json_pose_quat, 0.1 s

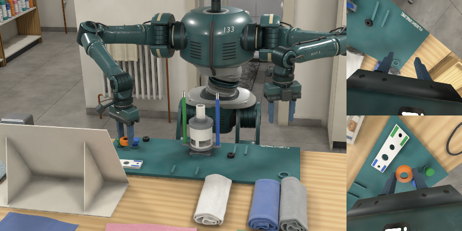R 493 -251 81, 1 0 -100, -58 -82 0, 43. L 440 274 167, 1 0 -100, -35 94 0, 56. Base. Camera 2061 303 886, -89 -22 -40, -22 98 -4
{"right": {"position": [0.493, -0.251, 0.081], "rotation": [0.001, -0.953, 0.302, -0.004], "gripper": 0.043}, "left": {"position": [0.440, 0.274, 0.167], "rotation": [0.003, -0.180, 0.984, -0.002], "gripper": 0.056}, "base": [0.000, 0.000, 0.000]}

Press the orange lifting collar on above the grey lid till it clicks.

{"right": {"position": [0.492, -0.250, 0.086], "gripper": 0.034}}
